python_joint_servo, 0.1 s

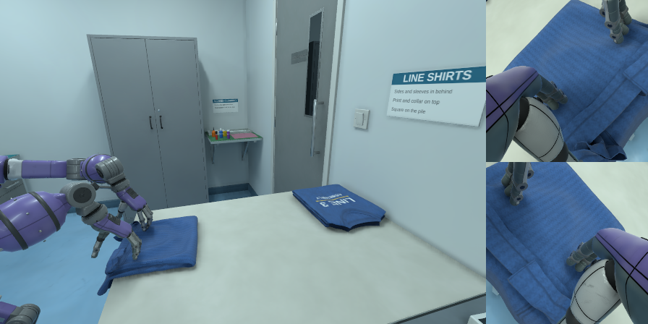R joints 113 28 -72 79 65 -81 34, 627 -94 862, -24 -6 -97, 94 25 -25, 94, tips 15 -8 124, 21 101 125, 4 101 125, -13 102 122. L joints 111 24 -68 78 62 -84 34, 627 69 862, -24 7 -97, -93 26 25, 94, tips 15 8 124, 21 -101 126, 4 -101 125, -12 -102 121. Torso joints 313. Base. Camera 935 -748 1334, 14 94 -30, 99 -15 -2
right.servo_j([1.965, 0.493, -1.258, 1.387, 1.137, -1.419, 0.588])
right.gripper.move(0.094)
right.move_thumb(0.015, -0.008, 0.124)
right.move_index(0.021, 0.101, 0.125)
right.move_middle(0.004, 0.101, 0.125)
right.move_ring(-0.013, 0.102, 0.122)
left.servo_j([1.931, 0.420, -1.195, 1.360, 1.076, -1.465, 0.588])
left.gripper.move(0.094)
left.move_thumb(0.015, 0.008, 0.124)
left.move_index(0.021, -0.101, 0.126)
left.move_middle(0.004, -0.101, 0.125)
left.move_ring(-0.012, -0.102, 0.121)
torso.move(0.313)
base.move(0.000, 0.000, 0.000)

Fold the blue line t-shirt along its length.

right.servo_j([1.957, 0.486, -1.260, 1.374, 1.138, -1.415, 0.583])
left.servo_j([1.924, 0.414, -1.199, 1.346, 1.074, -1.461, 0.581])
left.move_thumb(0.015, 0.008, 0.125)
left.move_ring(-0.012, -0.101, 0.122)
